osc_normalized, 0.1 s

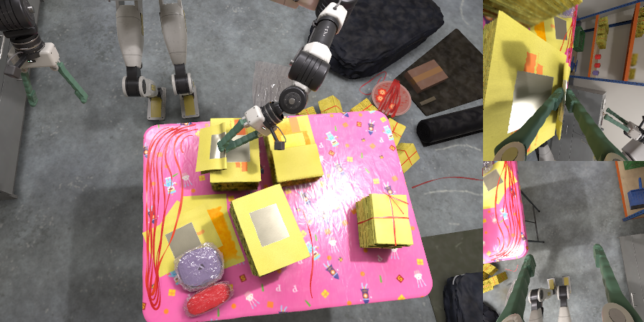R 514 -191 209, 34 0 -94, 0 -100 0, 124. L 670 265 144, 27 -79 -56, -4 -59 81, 1. Camera 1030 245 1035, -33 7 -94, 10 99 4

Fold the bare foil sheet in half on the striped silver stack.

[0.000, 0.000, 0.000, 0.000, 0.000, 0.000, -1.00, 0.004, 0.082, -0.007, 0.041, 0.002, 0.001, 1.00]
